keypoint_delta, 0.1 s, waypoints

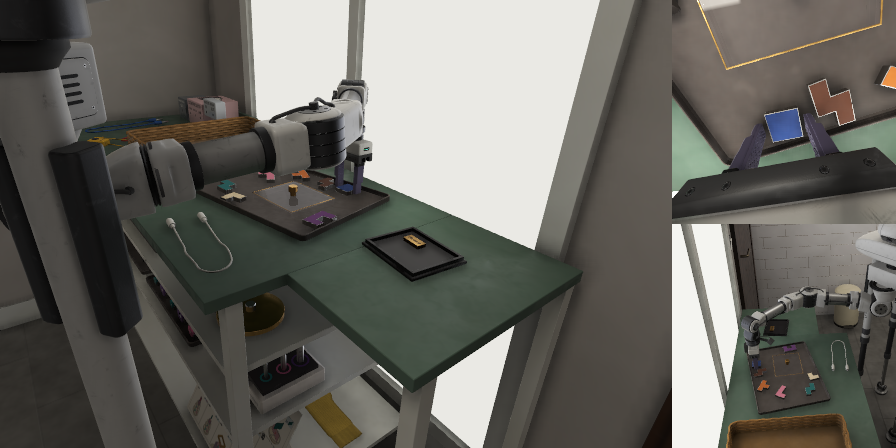R 42 381 1028, 0 100 -1, -67 0 74, 55. Base. Camera 403, 1 43 90, 100 -3 0

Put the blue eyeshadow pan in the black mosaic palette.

R500500500488500514512500487 B500499500
